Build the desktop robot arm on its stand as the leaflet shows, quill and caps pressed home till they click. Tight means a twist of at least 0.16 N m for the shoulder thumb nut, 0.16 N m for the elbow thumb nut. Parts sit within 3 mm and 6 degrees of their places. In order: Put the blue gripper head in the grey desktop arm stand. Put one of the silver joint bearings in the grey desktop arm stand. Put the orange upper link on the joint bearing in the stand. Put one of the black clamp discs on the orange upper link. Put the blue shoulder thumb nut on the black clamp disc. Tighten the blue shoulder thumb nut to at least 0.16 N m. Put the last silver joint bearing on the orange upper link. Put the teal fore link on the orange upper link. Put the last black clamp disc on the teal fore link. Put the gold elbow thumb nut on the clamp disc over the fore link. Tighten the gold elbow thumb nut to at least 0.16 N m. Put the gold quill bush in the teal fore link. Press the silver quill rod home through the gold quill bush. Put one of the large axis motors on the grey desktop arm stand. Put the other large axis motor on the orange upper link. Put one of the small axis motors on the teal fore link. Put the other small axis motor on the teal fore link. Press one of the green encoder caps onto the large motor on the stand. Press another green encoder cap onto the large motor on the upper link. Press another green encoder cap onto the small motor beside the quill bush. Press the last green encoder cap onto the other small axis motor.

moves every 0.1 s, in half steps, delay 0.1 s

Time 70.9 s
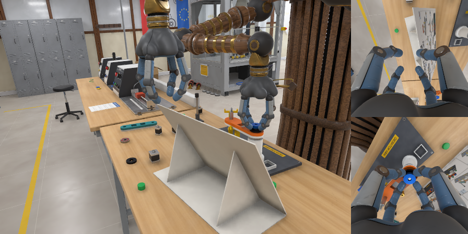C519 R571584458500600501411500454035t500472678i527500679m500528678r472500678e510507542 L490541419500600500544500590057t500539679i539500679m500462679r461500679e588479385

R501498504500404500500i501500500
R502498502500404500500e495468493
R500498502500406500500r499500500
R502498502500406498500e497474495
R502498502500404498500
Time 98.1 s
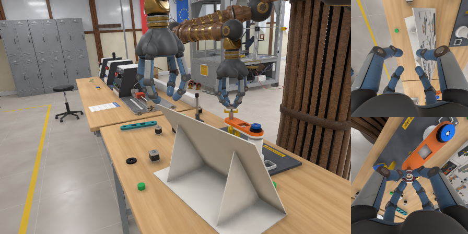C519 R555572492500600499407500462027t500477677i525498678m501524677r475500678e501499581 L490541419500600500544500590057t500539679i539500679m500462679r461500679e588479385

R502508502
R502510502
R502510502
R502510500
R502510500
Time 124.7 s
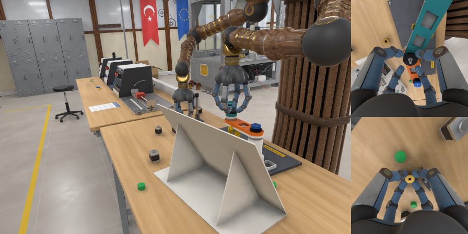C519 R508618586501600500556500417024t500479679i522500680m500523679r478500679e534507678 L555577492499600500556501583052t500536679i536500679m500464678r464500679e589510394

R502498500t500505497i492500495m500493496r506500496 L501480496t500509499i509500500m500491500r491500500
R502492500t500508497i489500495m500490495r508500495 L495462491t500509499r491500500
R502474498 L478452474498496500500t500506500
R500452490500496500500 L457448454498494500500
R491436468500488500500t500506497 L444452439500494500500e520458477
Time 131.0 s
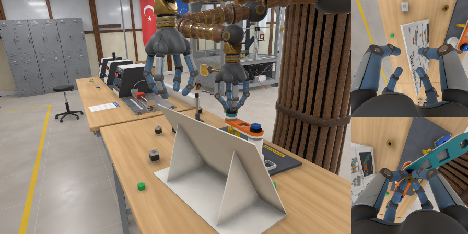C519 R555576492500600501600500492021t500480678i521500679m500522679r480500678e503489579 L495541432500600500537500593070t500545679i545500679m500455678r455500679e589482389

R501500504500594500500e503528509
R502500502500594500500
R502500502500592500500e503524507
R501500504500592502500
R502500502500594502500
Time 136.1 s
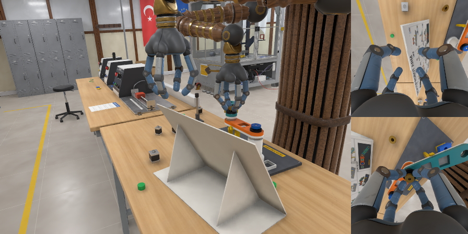C519 R556576492500600500596500527031t500474679i525500679m500525679r475500679e502486579 L495541432500600500537500593070t500545679i545500679m500455678r455500679e589482389

R501498504500406500500e501482494
R502500502498406500500
R502498502498410500500e500486498
R499498504500424500500
R499498504500440500500
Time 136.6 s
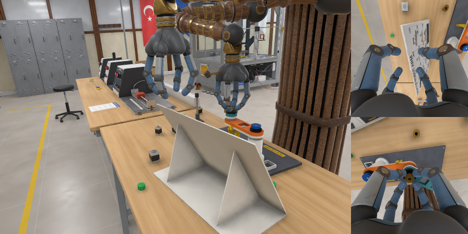C519 R556576492500600500541500591031t500474679i525500679m500525679r475500679e502481578 L495541432500600500537500593070t500545679i545500679m500455678r455500679e589482389

R502500502500468500500e500496498
R502498502500490500500
R502498502
hold
Rt500503500i497500500m500496500r503500500
Rt500505500i495500500m500495500r505500500
R502498502498502500500i495500500m500494500r505500500
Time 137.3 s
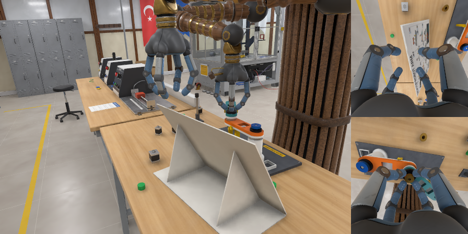C519 R555576492500600501521499598030t500475679i525500679m500524679r476500679e502479577 L495541432500600500537500593070t500545679i545500679m500455678r455500679e589482389

Rt500505500i495500500m500499500r501500500
R502500502500508500500t500502499i497500498m500496498r504500498
R502500502500530500500t500504497i492500495m500491495r509500495
R502500502500552500500t500506496i489500494m500487494r512500494e500508502
R502498502500572500500i491500495m500489494r510500495
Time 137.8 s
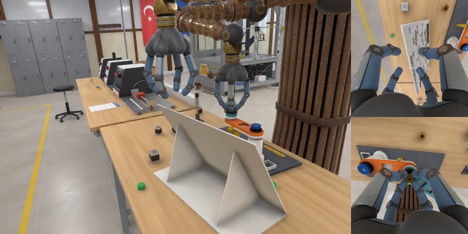C519 R555576492500600500532500595023t500479679i521500679m500522680r478500679e502480578 L495541432500600500537500593070t500545679i545500679m500455678r455500679e589482389

R502498502500586502500t500506497i490500495m500488494r511500495
R502498502500592502500t500507496i489501494m499487493r512499494e499516504
R502498502500592500500i488501494
R502498502500592500500
R502498502500594500500r512500494e502520502
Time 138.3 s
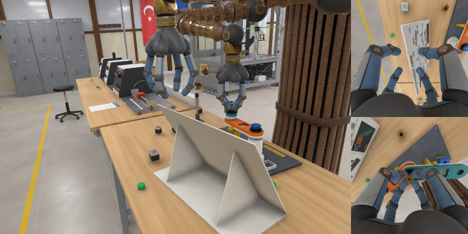C519 R556576492500600500590500543022t500479678i521500678m500521679r479500679e502484579 L495541432500600500537500593070t500545679i545500679m500455678r455500679e589482389

R502498502500594500500
R502498502500592500500
R502498502500592500500e501520504
R502498502500592500500
R502498502500594500500
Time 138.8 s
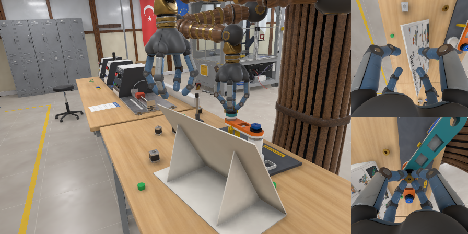C519 R556576492500600500590500457022t500479678i521500678m500521679r479500679e502490580 L495541432500600500537500593070t500545679i545500679m500455678r455500679e589482389

R502498502500594500500e504524503
R502498502500592500500
R500498502500592500500
R502498502500594500500e506526501
R502498502500596500500
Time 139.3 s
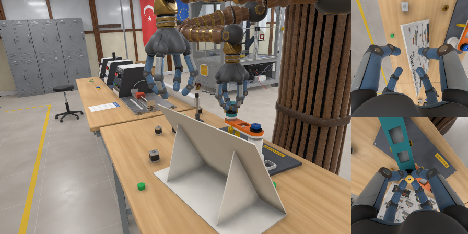C519 R556576492500600500523500403022t500479678i521500678m500521679r479500679e503498582 L495541432500600500537500593070t500545679i545500679m500455678r455500679e589482389

R502498502500596500500
R502498502500596500500e505528505
R502498502500596500500
R502498502500598500500
R502498502500598500500e509534504
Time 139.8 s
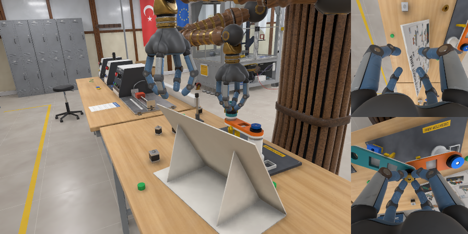C519 R556576492500600500436500423022t500479678i521500678m500521679r479500679e505506583 L495541432500600500537500593070t500545679i545500679m500455678r455500679e589482389

R502498502500596502500
R502498502500596502500e512536502
R502498502500598500500
R502498502500598500500e511534504
R501498504500592500500
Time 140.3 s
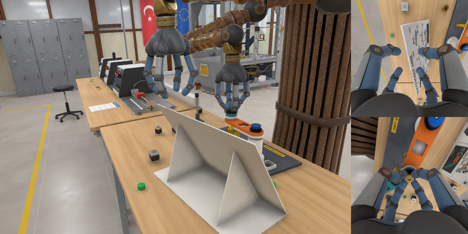C519 R556576492500600500400500506022t500479678i521500678m500521679r479500679e508517584 L495541432500600500537500593070t500545679i545500679m500455678r455500679e589482389

R502498502500578500500
R502498502500558502500
R502498502500530502500
Rm500489494
hold
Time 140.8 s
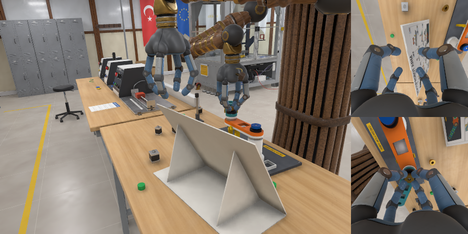C519 R555576492500600500423500564022t500479678i521500678m499521679r479499679e512524584 L495541432500600500537500593070t500545679i545500679m500455678r455500679e589482389

hold
Rt500505498i493500496m500492496r508500496
R502498502500494500500t500501499i498500499m500498499r502500499
R502498502500474500500t500499500i501500500m500501500r499500500e492482501
R502498502500452500500t500499500i501500500m500501500r499500500
R502498502500428500500t500498500i502500500m500502500r498500500e486470501
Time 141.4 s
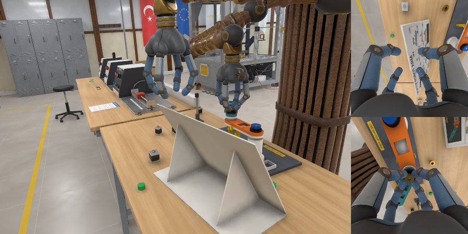C519 R555576492500600500418500557024t500478678i521500679m499522679r478499679e511523584 L495541432500600500537500593070t500545679i545500679m500455678r455500679e589482389

R502500502498410500500e484462501
R501498504500402500500
R501498504500402500500e486460498
R502498502500404498500i501500500m501502500r499501500
R502498502500404498500e490466498
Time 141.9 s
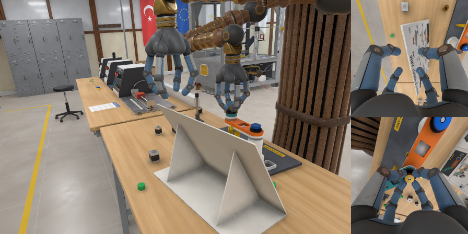C519 R555576492500600500402500478028t500476678i524501679m499524679r476499679e507512583 L495541432500600500537500593070t500545679i545500679m500455678r455500679e589482389

R502498502500406500500
R502498502500406500500i501499500e491466496
R502498502500406500500t500499500
R500498502500406500500e492470499
R502498502500406498500i501500500
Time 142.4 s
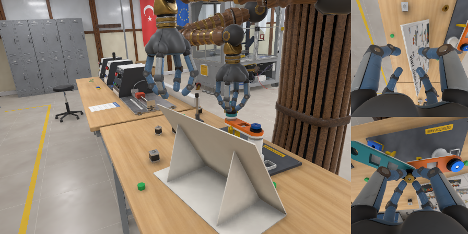C519 R556576492500600500458500409030t500476678i525500679m500525679r475500679e504503582 L495541432500600500537500593070t500545679i545500679m500455678r455500679e589482389

R502498502500408498500e494470497
R502498502500408500500
R501498504500406500500
R501500504500406500500e496474497
R502498502498406500500
